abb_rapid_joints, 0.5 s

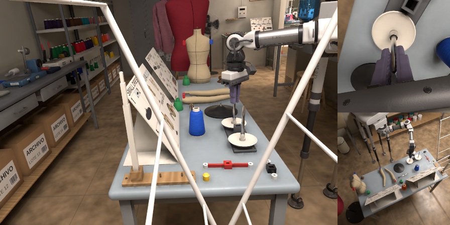R joints -57 106 93 101 75 84 -155, 744 53 130, 0 0 -100, 92 38 0, 9. Torso joints 602. Base. Camera 1212 851 467, -22 -90 -38, -96 27 -8
MoveAbsJ [-57.2,105.8,92.7,101.3,75.0,84.3,-155.4], vmax, fine, tool0;
g_MoveTo 9.2;
Set_torso [602.3];
Set_base [0.0,0.0,0.0];

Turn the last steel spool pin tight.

MoveAbsJ [-57.4,101.9,89.2,101.4,78.2,88.3,-97.5], vmax, fine, tool0;
g_MoveTo 0.3;
Set_torso [601.4];
Set_base [0.2,0.1,0.0];
